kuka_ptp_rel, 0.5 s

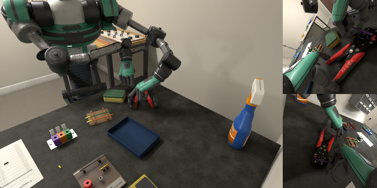R joints 61 -20 -89 80 16 -110 119, 357 222 11, 6 13 -99, 88 -47 -1, 0, tips 18 37 106, 20 52 108, 7 44 67, -10 41 60, -22 40 54. L joints 59 48 -54 79 103 -80 -96, 522 204 14, 18 -10 -98, 38 92 -3, 94, tips 15 7 124, 24 -101 125, 6 -102 125, -10 -40 66, -21 -39 59. Torso joints 224. Base. Camera 1059 -67 457, -76 36 -54, 43 90 0

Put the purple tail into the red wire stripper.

R: PTP_REL {A1 -0.12, A2 -0.78, A3 -0.13, A4 -1.54, A5 -0.15, A6 0.76, A7 -0.11}
L: GRIP(93.7)
